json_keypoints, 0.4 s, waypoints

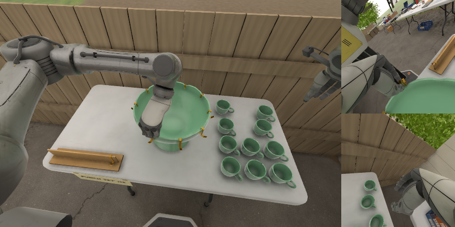R 583 -434 347, 2 2 -100, 63 -78 0, 34, tips 14 25 134, 25 76 136, 6 76 136, -11 77 131. L 418 108 260, 0 0 -100, 95 -32 0, 1, tips 16 -37 134, 18 -61 135, 7 -49 67, -11 -47 60. Base. Head 7 50. Camera 132 8 727, 63 8 -77, 12 -99 0
{"right": {"points": [581.3, -435.6, 467.4, 566.2, -412.7, 347.5, 600.6, -454.9, 347.4], "thumb": [14.4, 25.3, 134.0], "index": [25.2, 75.6, 135.5], "middle": [6.5, 76.2, 135.6], "ring": [-11.4, 76.5, 131.5]}, "left": {"points": [418.6, 107.6, 380.5, 428.4, 104.4, 260.4, 408.4, 111.2, 260.5], "thumb": [16.4, -37.4, 133.6], "index": [17.6, -60.7, 135.0], "middle": [7.2, -48.8, 67.5], "ring": [-10.9, -46.8, 60.3]}, "base": [0.0, 0.0, 0.000], "head": [0.119, 0.878]}

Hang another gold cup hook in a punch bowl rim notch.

{"right": {"points": [581.4, -435.9, 467.2, 566.3, -413.1, 347.2, 600.6, -455.2, 347.2], "thumb": [14.6, 24.7, 134.1], "middle": [6.2, 75.8, 135.8], "ring": [-11.4, 77.2, 131.4]}, "left": {"points": [420.6, 105.5, 372.8, 430.3, 103.0, 252.8, 411.3, 109.0, 252.8], "thumb": [17.1, -48.0, 130.3], "index": [19.1, -49.7, 130.9], "middle": [7.2, -48.8, 67.3], "ring": [-10.9, -46.9, 60.4]}}
